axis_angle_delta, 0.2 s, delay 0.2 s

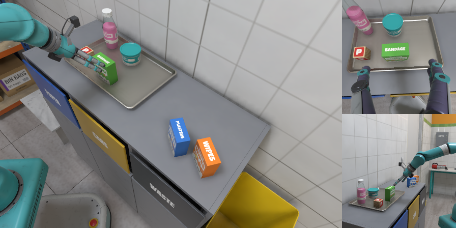R 405 -260 140, 45 -46 -77, -72 -70 1, 106, tips 0 -64 122, 10 62 123, -10 63 123. Camera -171 -442 599, 59 -12 -80, -9 -99 8

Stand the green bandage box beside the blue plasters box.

position: 0.7 0.3 -0.3; rotation: 0.16 0.01 0.99 0.9; thumb: 0.0 0.0 0.0; index: 0.0 0.1 0.0; middle: 0.0 0.0 0.0
